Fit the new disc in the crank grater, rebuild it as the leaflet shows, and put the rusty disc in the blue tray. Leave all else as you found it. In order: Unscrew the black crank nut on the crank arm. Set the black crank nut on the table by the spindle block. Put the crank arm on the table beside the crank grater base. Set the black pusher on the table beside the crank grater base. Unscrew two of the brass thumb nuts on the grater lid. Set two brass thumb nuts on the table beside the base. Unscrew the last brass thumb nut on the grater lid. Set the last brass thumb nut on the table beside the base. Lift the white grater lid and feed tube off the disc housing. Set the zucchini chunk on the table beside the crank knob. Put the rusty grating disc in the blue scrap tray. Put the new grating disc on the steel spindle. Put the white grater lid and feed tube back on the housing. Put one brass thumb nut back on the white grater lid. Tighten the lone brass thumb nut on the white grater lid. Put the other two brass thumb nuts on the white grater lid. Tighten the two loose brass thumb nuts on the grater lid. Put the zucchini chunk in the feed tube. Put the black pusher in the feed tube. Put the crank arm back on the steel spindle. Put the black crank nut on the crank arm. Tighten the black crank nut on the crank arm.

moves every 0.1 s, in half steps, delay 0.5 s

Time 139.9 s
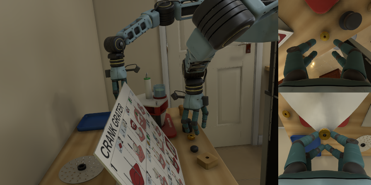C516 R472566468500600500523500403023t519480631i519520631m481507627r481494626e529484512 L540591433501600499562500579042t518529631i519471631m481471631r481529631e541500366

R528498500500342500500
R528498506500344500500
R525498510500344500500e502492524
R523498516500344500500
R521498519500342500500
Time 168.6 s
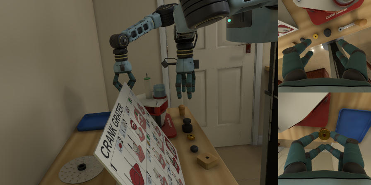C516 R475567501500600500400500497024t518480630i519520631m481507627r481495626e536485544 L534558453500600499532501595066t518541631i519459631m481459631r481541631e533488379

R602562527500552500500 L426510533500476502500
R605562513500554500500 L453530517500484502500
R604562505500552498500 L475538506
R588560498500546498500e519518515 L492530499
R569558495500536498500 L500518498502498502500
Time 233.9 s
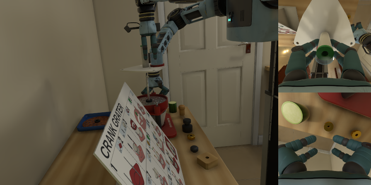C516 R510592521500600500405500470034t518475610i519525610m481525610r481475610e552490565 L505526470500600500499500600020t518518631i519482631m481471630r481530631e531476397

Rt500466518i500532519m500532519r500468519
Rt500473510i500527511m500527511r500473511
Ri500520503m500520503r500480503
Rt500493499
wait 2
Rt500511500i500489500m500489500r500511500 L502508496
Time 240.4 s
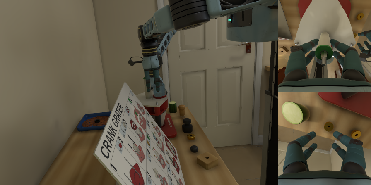C516 R510591521500600500405500470042t519471631i519529631m481529631r481471631e552490565 L505559469500600501498499600027t518522631i519478631m481467631r481533630e531491398

hold
hold
R498494494500488500500
R493490489500476502500
R487486485500466502500
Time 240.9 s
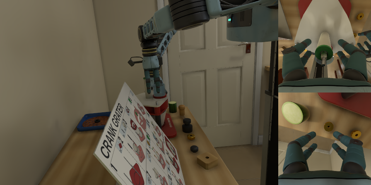C516 R510591521500600500405500470042t519471631i519529631m481529631r481471631e552490565 L505559469500600500498500600066t518541631i519459631m481457631r481543631e531491398

R485486483500460502500
R485490483500458500500
R485496483500460500500
R491508487500472500500
R497518492
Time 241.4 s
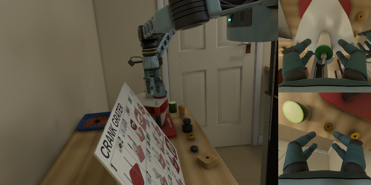C516 R509590520500600500408500461042t519471631i519529631m481529631r481471631e552490565 L505559470500600500498500600066t518541631i519459631m481459631r481541631e531491398

R500518496
hold
hold
hold
hold
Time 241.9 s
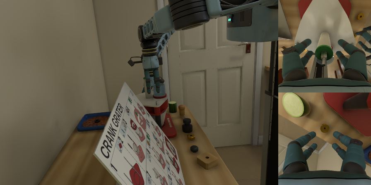C516 R506591518500600500420500441042t519471631i519529631m481529631r481471631e549490562 L505559469500600500498500600066t518541631i519459631m481459631r481541631e531491398

R502514498
R502528498
R502540498
R502540498
R502534500
R502526498
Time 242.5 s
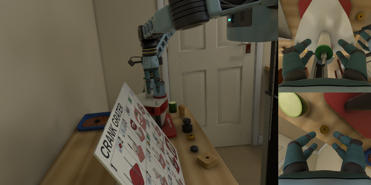C516 R506593518500600500420500440042t519471631i519529631m481529631r481471631e549491561 L505559469500600500498500600066t518541631i519459631m481459631r481541631e531491398

hold
hold
hold
hold
Rt500506500i500495500m500494500r500506500
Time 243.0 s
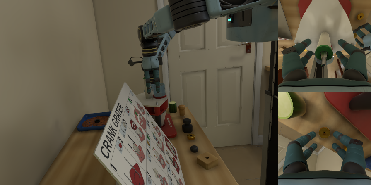C516 R506600518500600500420500440042t519471631i519529631m481529631r481471631e548495559 L505559469500600500498500600066t518541631i519459631m481459631r481541631e531491398

Rt500512500i500488500m500488500r500512500
Rt500512500m500488500r500512500
Rt500503499i500496499m500495499r500505499
Rt500504498i500491497m500493497r500507497
Rt500509496i500484494m500487494r500513494
Rt500511496i500482493m500486494r500514494
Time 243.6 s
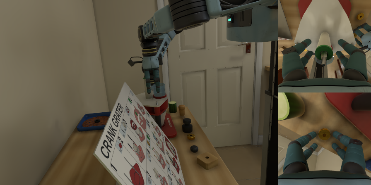C516 R506601518500600500420500440032t519477631i519524631m481524631r481476631e547495558 L505559469500600500498500600066t518541631i519459631m481459631r481541631e531491398

Rt500513496i500480493m500487495r500513495
Rm500493498r500507498
hold
hold
R500482498 L502480498
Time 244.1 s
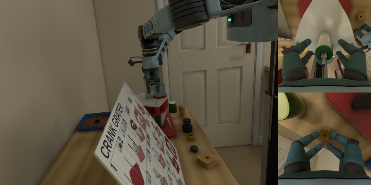C516 R506601518500600500420500440024t519480630i519521630m481508627r481491626e547496558 L505559470500600500498500600066t518541631i519459631m481459631r481541631e531491398

R498462498 L504460498498500502500
R487430491500502500500 L504438498
R473406482500504500500 L508428499
R452392469500506500500e481452489 L522434504500488500500
R433390455500506500500e472458474 L545452511500474500500
R418396440500506500500e455466451 L583478516500452498500
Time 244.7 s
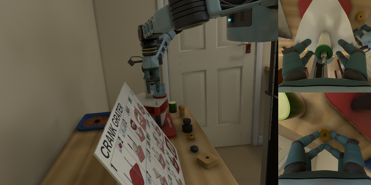C516 R506599518500600500420500440024t519481630i519521631m481506627r481494627e548495559 L505557469500600500498500600066t518541631i519459631m481459631r481541631e531490398

R411402430500506500500 L617504514500436498500
R411410422500508500500 L635532497500424498500
R412416414500508500500 L636554475500418500500
R417422402500508500500 L618576444500416500500
R423428392 L596590419500414498500
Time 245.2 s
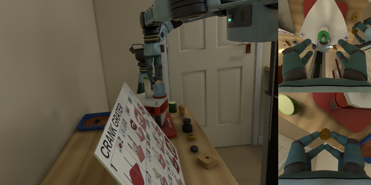C516 R496580512500600500418500443024t519481630i519521631m481506627r481494627e545486557 L511546471499600500487500599066t518541631i519459631m481459631r481541631e531485397

R438436381500506500500 L565602398500414498500
R455446377502506502500 L540608389500414498500
R480468386502506502500 L516612387500416498500
R499490406500506502500 L504616392500416498500
R508512438 L494618411498422500500
